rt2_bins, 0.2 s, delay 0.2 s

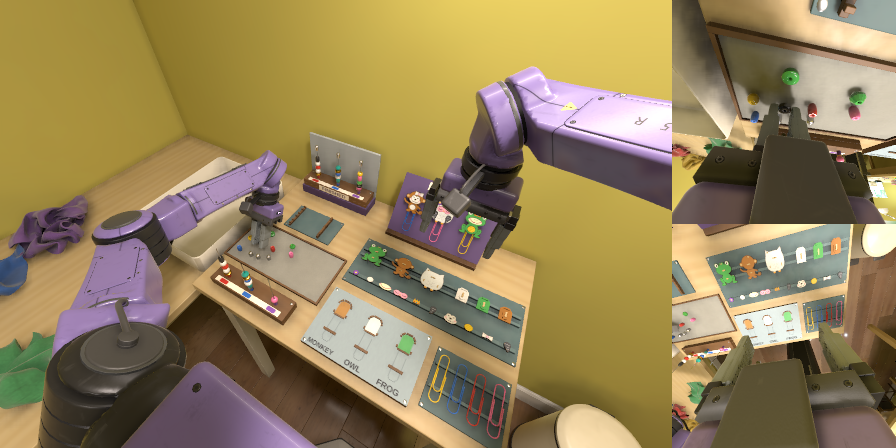R 488 39 286, 0 0 -100, 0 -100 0, 94. L 445 496 18, -42 -1 -91, 2 -100 0, 18. Base. Camera 118 43 653, 57 36 -74, 53 -85 0

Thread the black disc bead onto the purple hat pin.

0 128 128 128 128 128 128 0 121 115 161 128 128 128 217 128 128 128
